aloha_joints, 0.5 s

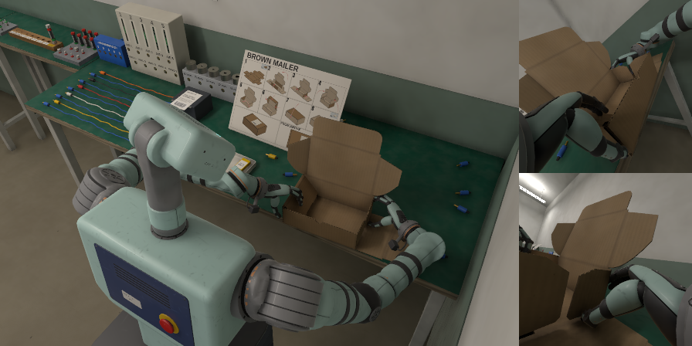R joints 39 18 21 50 116 -89 -34, 592 -223 27, 10 79 -61, 73 36 58, 59, tips 21 9 105, 17 81 105, 3 80 105. L joints 57 42 -68 113 36 -56 81, 462 -8 54, 11 -31 -94, -82 51 -26, 63, tips 12 -2 105, 18 -75 105, 4 -81 105. Torso joints 236. Base. Camera -280 -434 1037, 59 42 -70, 54 -84 -5
[0.988, 0.741, -1.186, 1.979, 0.627, -0.978, 1.411, 0.78, 0.012, -0.002, 0.105, 0.018, -0.075, 0.105, 0.004, -0.081, 0.105, 0.681, 0.321, 0.362, 0.875, 2.018, -1.549, -0.587, 0.74, 0.021, 0.009, 0.105, 0.017, 0.081, 0.105, 0.003, 0.080, 0.105, 0.236, 0.000, 0.000, 0.000]

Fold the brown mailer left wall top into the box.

[1.255, 0.797, -1.409, 1.831, 0.904, -0.647, 0.948, 0.07, 0.015, -0.040, 0.098, 0.017, -0.047, 0.101, 0.004, -0.060, 0.103, 0.690, 0.307, 0.377, 0.821, 2.018, -1.548, -0.662, 0.96, -0.003, -0.011, 0.098, 0.018, 0.079, 0.106, 0.003, 0.080, 0.105, 0.235, 0.000, 0.000, 0.000]
